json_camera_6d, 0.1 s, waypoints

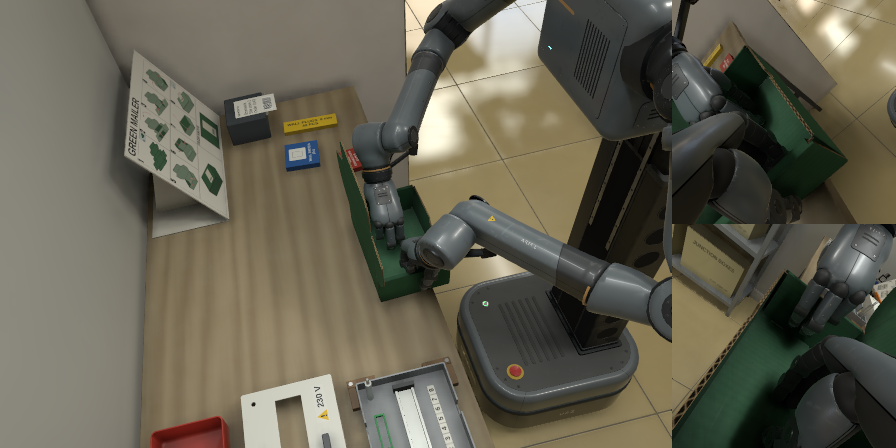R 127 21 1223, 11 62 78, 14 77 -63, 27, tips 17 24 124, 25 66 124, 6 69 125, -13 40 66. L 175 113 1112, -1 76 64, 22 63 -74, 23, tips 17 -31 123, 26 -71 125, 6 -71 124, -13 -41 61. Base. Camera 1776, -12 -64 -76
{"right": {"position": [0.127, 0.021, 1.223], "rotation": [0.985, -0.173, 0.003, 0.136, 0.767, -0.627], "gripper": 0.027, "thumb": [0.017, 0.024, 0.124], "index": [0.025, 0.066, 0.124], "middle": [0.006, 0.069, 0.125], "ring": [-0.013, 0.040, 0.066]}, "left": {"position": [0.175, 0.113, 1.112], "rotation": [0.975, -0.134, 0.178, 0.222, 0.630, -0.744], "gripper": 0.023, "thumb": [0.017, -0.031, 0.123], "index": [0.026, -0.071, 0.125], "middle": [0.006, -0.071, 0.124], "ring": [-0.013, -0.041, 0.061]}, "base": [0.000, 0.000, 0.000]}

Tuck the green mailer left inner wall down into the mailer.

{"right": {"position": [0.129, 0.023, 1.235], "rotation": [0.984, -0.177, -0.008, 0.134, 0.775, -0.618], "gripper": 0.028, "thumb": [0.017, 0.024, 0.124], "index": [0.026, 0.074, 0.126], "middle": [0.006, 0.066, 0.126], "ring": [-0.013, 0.040, 0.067]}, "left": {"position": [0.174, 0.114, 1.112], "rotation": [0.975, -0.135, 0.176, 0.222, 0.630, -0.744], "gripper": 0.022, "thumb": [0.017, -0.033, 0.123], "index": [0.026, -0.070, 0.125], "middle": [0.006, -0.071, 0.125], "ring": [-0.013, -0.040, 0.067]}, "base": [0.000, 0.000, 0.001]}
